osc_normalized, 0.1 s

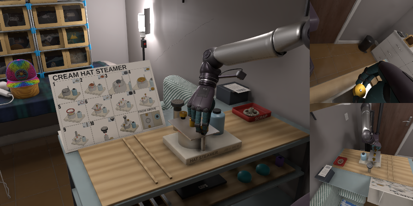R 476 123 127, 0 0 -100, -51 86 0, 20, tips 15 30 124, 24 64 125, 6 66 125, -10 40 62, -21 39 56. Base. Camera -161 690 586, 79 -47 -40, -52 -86 -2

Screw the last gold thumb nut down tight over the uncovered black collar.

[0.000, 0.000, 0.000, 0.002, -0.004, -0.297, 0.88, 0.000, 0.000, 0.000, 0.000, 0.000, 0.000, 0.000, 0.000, 0.000, 0.000, 0.000, 0.000, 0.000, 0.000, 0.000, 0.000, 0.000, 0.000]
